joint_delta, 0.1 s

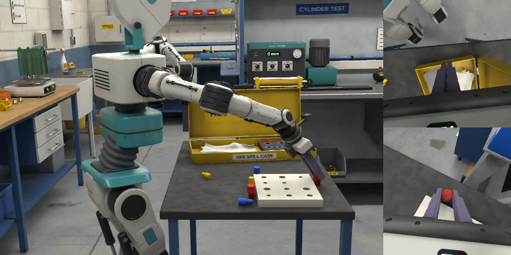R joints 62 85 -82 97 -118 41 40, 518 -539 40, 56 -13 -82, -23 -97 0, 27. L joints 109 21 -106 123 101 -73 69, 309 45 125, 0 0 -100, 49 87 0, 3. Torso joints 371. Base. Camera -621 -1687 576, 47 85 -22, 87 -49 -3

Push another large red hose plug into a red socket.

R508507509509510516492473 L500500500501500500500504 B500500500
